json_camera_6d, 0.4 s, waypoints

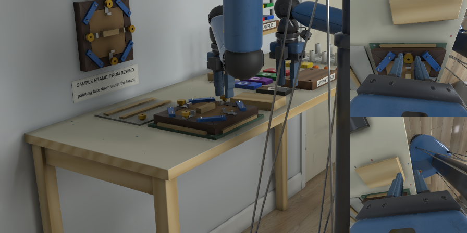R 340 -104 1765, 6 96 28, 77 14 -63, 32. L 148 -72 1755, 6 96 28, 63 18 -75, 31. Base. Camera 500, -6 -96 -28
{"right": {"position": [0.340, -0.104, 1.765], "rotation": [0.638, -0.254, 0.727, 0.768, 0.136, -0.626], "gripper": 0.032}, "left": {"position": [0.148, -0.072, 1.755], "rotation": [0.772, -0.224, 0.595, 0.633, 0.183, -0.752], "gripper": 0.031}, "base": [0.000, 0.000, 0.000]}

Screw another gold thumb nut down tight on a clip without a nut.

{"right": {"position": [0.340, -0.104, 1.764], "rotation": [0.638, -0.254, 0.727, 0.768, 0.136, -0.626], "gripper": 0.032}, "left": {"position": [0.149, -0.070, 1.755], "rotation": [0.771, -0.227, 0.594, 0.633, 0.183, -0.752], "gripper": 0.000}, "base": [0.000, 0.000, 0.000]}
